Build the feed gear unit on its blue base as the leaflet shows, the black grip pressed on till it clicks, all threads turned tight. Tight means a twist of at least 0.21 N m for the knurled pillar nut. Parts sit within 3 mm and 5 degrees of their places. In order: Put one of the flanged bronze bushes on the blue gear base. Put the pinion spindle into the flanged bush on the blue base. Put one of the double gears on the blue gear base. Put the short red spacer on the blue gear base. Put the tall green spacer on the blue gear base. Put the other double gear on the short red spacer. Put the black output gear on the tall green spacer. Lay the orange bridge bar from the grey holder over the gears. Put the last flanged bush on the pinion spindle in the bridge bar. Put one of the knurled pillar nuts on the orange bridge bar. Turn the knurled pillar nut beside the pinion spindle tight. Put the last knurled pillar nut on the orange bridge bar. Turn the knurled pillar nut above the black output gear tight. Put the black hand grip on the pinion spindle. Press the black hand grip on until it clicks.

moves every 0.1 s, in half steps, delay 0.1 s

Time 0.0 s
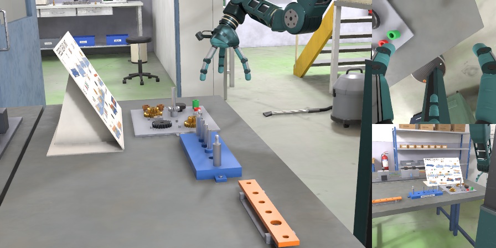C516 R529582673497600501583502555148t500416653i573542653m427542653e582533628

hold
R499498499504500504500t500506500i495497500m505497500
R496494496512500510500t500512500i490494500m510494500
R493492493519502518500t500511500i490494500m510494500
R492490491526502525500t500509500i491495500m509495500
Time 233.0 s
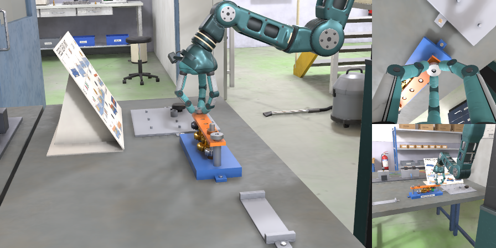C516 R506584572500600500596500529022t500481652i517510652m483510652e586543586

R501500501500478500500t500499500
R501500501500456500500t500498500i501501500m499501500
R501500501500430500500t500498500i502501500m498501500
R500500500500410500500t500498500
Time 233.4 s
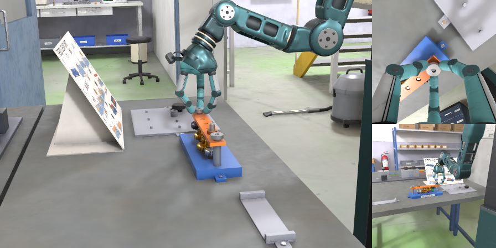C516 R506584573500600500586500552027t500478652i518511652m481511652e585542587

R500500500500402500500t500499499i502501500
R499500501500400500500
R499500501500398500500t500499500i502501500m499501500
R497500500501402499500
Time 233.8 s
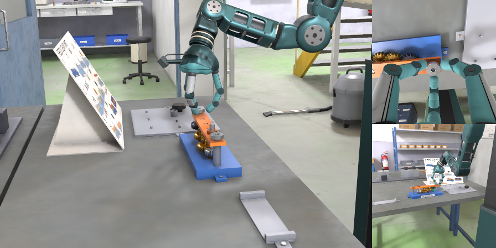C516 R506584573499600500528500596031t500476652i520512652m480512652e575539589

R499498499500414497500
R500498500499430499500m499501500
R500500500500460500500
R500500500500486500500
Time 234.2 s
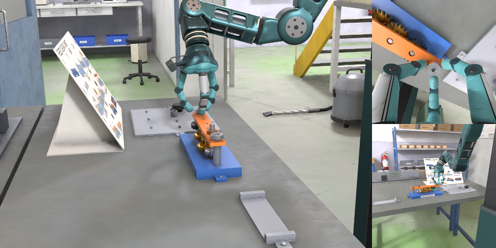C516 R506584573500600500470500595033t500475652i522512652m479512652e566534589

hold
Rt500499500
Rt500502500i498499500m502499500
R499500499500502500500t500504500i496498500m504498500
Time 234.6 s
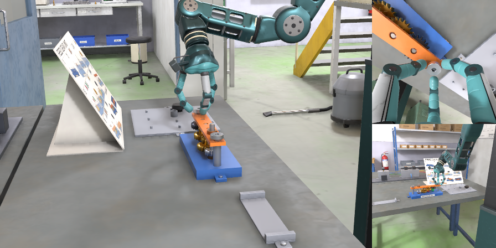C516 R506584573500600500467500595033t500475652i521512652m478512652e566534589

R500500500500504500500
R500500500500506500500t500504500i496498500m504498500
R500500500500510500500t500502499i497498498m503498498
R500500500500528500500t500506497i492495496m508496496
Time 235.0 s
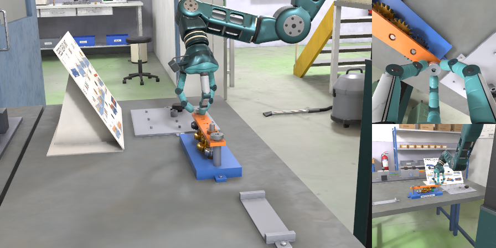C516 R506584572500600500472500596025t500479652i518510652m482510652e567534589

R501500501500550500500t500510495i487492493m512493493
R501500501500574500500
R501500501500588500500t500510496
R501498501501596501500t500511495i488493493m512493493
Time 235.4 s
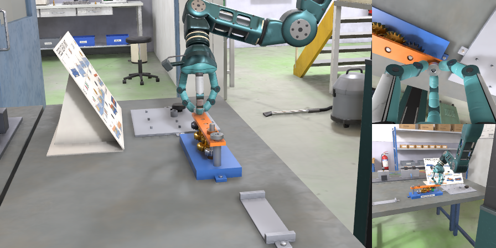C516 R506584573500600500523500597022t500479651i516509651m484509651e575538589

R501498501501596501500
R501500501500596500500
R501498501500594500500m512493494
R500498500501582501500
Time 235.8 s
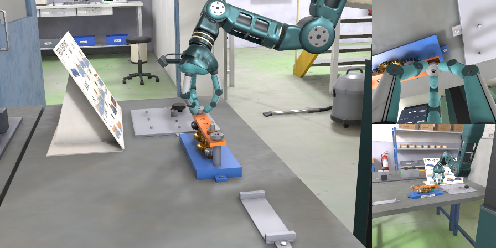C516 R506584573501600500576499565022t500480651i516509651m484509651e584542587

R500498500501566501500
R500498500501540501500
hold
hold
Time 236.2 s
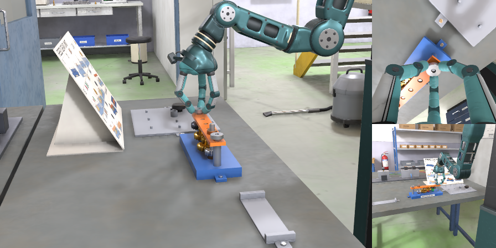C516 R506584572500600500596500529022t500480651i516509651m483510651e587543586

hold
R500498503500498500500t500505498i494496497m506496497
R501498501500494500500t500501500i499500500m501500500
R500498500500478500500t500499500i501501500m499500500
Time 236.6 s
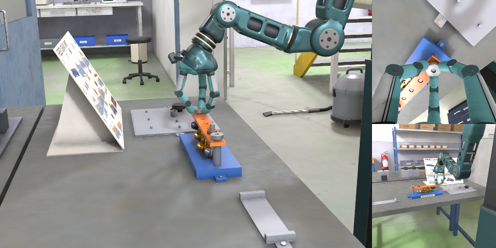C516 R506584572500600500594500533024t500479652i517510652m483510651e587543586

R500500500500456500500t500499500i501501500m499501500
R501500501500430500500t500499499i501501499
R501500501500410500500
R500500500499402499500m499500500
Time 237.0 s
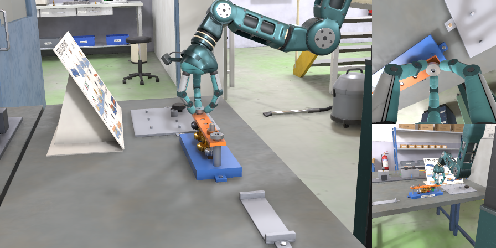C516 R506584573500600501569500572027t500477651i518510651m482511651e583542588

R499500501499400499500
R499500501500400500500
R499500501500402500500
R499500499500412500500
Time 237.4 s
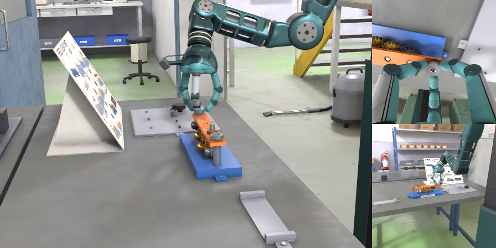C516 R506584573500600500501500600028t500477651i519511651m481511651e572537589

R500498500500430500500
R500498500500460500500
R500500500500486500500
hold
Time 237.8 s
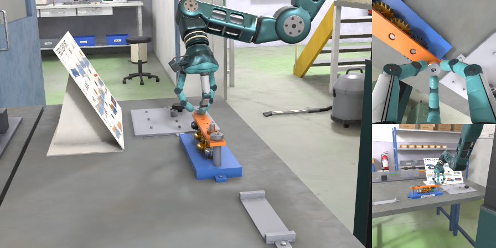C516 R506584573499600500467500595028t500477651i519511651m481511651e566534589

hold
R500500500501502499500t500500502i503502502m500500501
R500500500501504499500t500502502m502499501
R499500499500506500500t500503501m503498501
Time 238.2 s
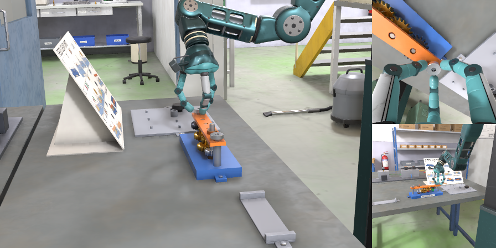C516 R506584573500600501469499595029t500477653i521512652m481511652e566534589

R500500500500510500500t500503499i497498499m503498499
R500500500500528500500t500507497i490494496m508495496
R500500500500552500500t500509495i487493494m510494494
R500500500499574501500t500505498i495497498m505497497
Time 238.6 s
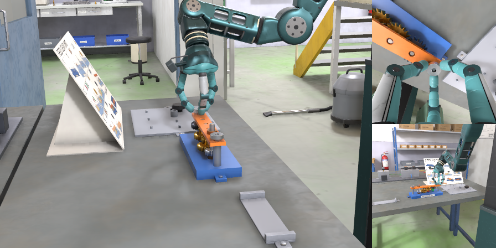C516 R506584573501600501497500600022t500480652i517510651m484509651e570536589

R500498500499588501500t500506498i494497498m506497497
R499498501501594501500t500507497i493496497m507496496
R499500501501596501500t500508496i492495496m508495496
R499500501500596500500t500509496i491495496m509494495
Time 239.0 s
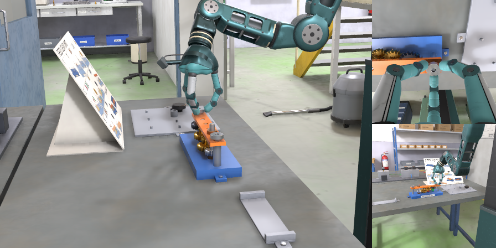C516 R506584572500600501556499583022t500479652i517510651m484509651e580541588

R499498501499592501500t500510496i490494495m511493495
R499498501500582503500t500511495i488493494m512492493
R499498501501568501500t500512495m513492493
R499498501500540500500m513492493
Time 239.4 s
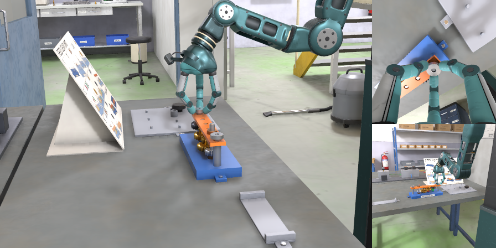C516 R506584572500600500594500535022t500480652i517510651m484509651e586543586

Rm513492493
hold
hold
Rt500506498i493496497m506496497
R500498503500492500500t500501500i499500500m501500500
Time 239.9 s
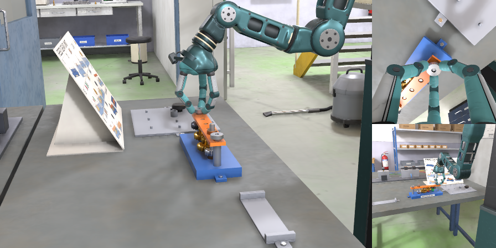C516 R506584572500600500596500529022t500480652i517510651m484509651e587543586

R500498503500476500500t500499500i501500500m499500500
R500500503501456499500t500499500i501501500m499501500
R500500503501430499500t500498499i502501499m499501499
R500500503501408499500
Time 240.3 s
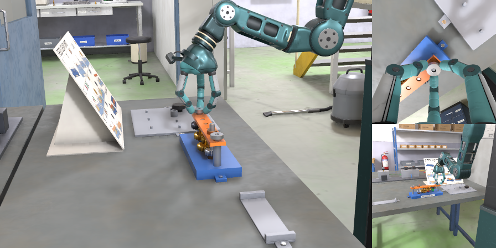C516 R506584573500600501581500558027t500478652i519511651m482511652e585542587

R500502500499400499500t500498499m500500499
R500500500499400499500
R500500500500398500500m499501500
R500500500500400500500t500500501i501501501m498501501
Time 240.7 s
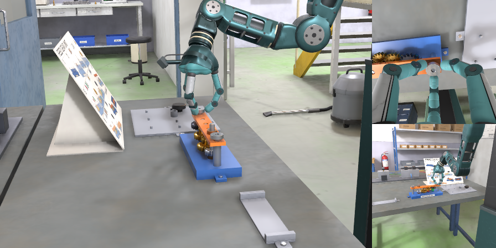C516 R506584573500600501528499596029t500476651i520511651m482511651e575538589

R499500499499414499500t500500501m497501501
R499498499499430499500t500499501
R500498500500460500500i501501501m498501501
hold
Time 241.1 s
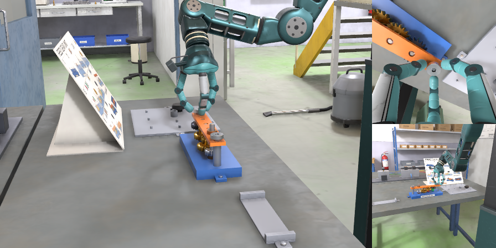C516 R506584573500600500469500595032t500475652i521512652m479512652e566534589

R500500500
hold
Rt500503500i498499500m503499500
Rt500505500i496498500m505497500
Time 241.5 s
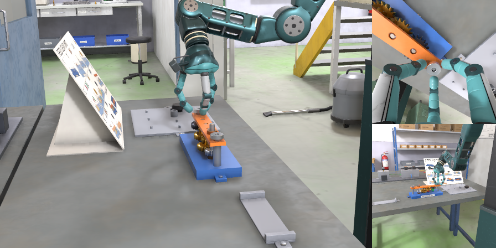C516 R506584573500600500468500595033t500475653i522513652m478512653e566534589

R500500500500502500500t500505500i496498500
R500500500500506500500t500501499i499499499m501499499
R500500500500510500500t500504498i496497498m504497498
R500500500500528500500t500509496i490494495m510494494
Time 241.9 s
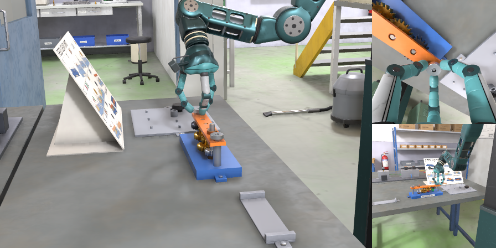C516 R506584573500600500471500596026t500478652i519511652m482510652e567534589

R500500500500552500500t500513495i485491492m515491492
R501500501500574500500
R501500501500588500500t500511495
R501498501500594500500
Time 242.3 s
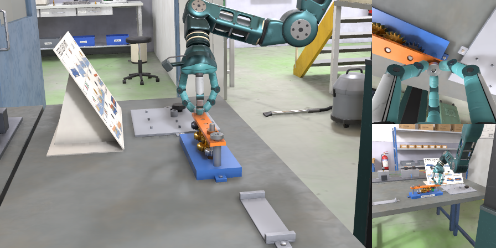C516 R506584572500600500515500599022t500480652i517510651m484509651e575539589

R501498501501596501500
R501500501501596501500
R501500501500594503500
R500498503499582501500
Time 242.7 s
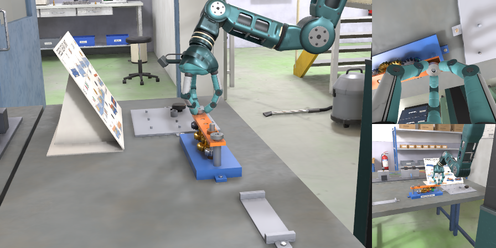C516 R506584572500600500582500557022t500480652i516509651m484509651e585542587

R499498501500566500500
R499498501501538501500
R499498501501514501500
hold
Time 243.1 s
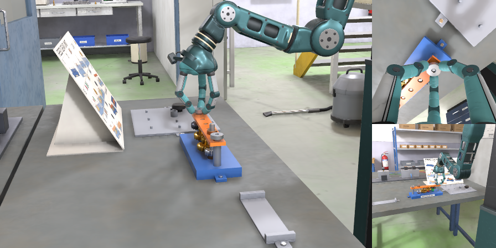C516 R506584572499600500596501529022t500480652i516509651m483510652e587543586

hold
R500498503500496500500t500508496i491495495m511494494
R500498503500492500500t500503499i497498499m504498499
R500498503501476499500t500499500i501500500m499500500
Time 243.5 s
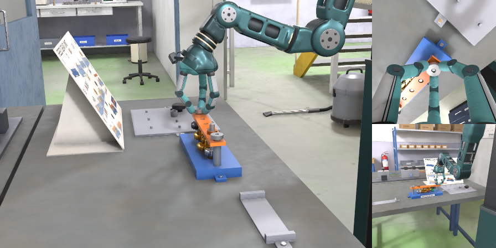C516 R506584572499600500595501530022t500480652i516509651m483510652e587543586

R500498503501456499500t500499500i501501500
R501500501500430497500t500499500i502501500m499501500
R500502500499410499500t500498500i502501500m498501500
R500502500500400500500t500499499
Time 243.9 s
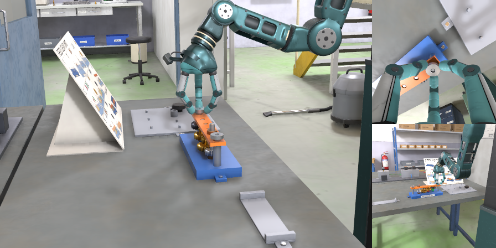C516 R506584573500600501576499565027t500477652i518510651m481511652e583541588

R500500500500398500500
R499498499499398499500
R499498501499402499500
R499500501500412500500i501501501m499501500
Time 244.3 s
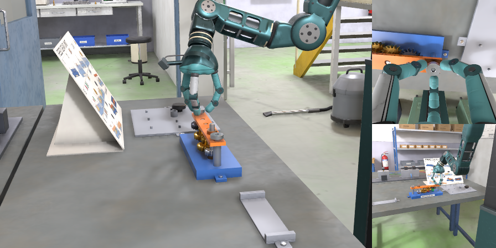C516 R506584573500600501510499600029t500476652i519511651m480512652e572537589

R500500500500430500500t500499501i502501501
R500498497499460499500
hold
R500500500i501501500
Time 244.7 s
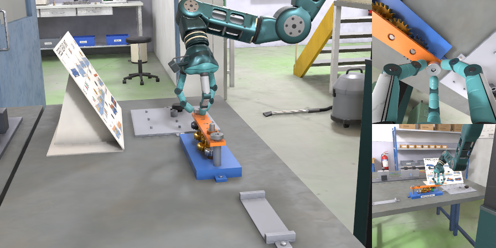C516 R506584572500600500467500595032t500475652i521512652m479512652e566534589

Rm499500500
Rt500499500
hold
Rt500505500i496498500m504498500
Rt500505500
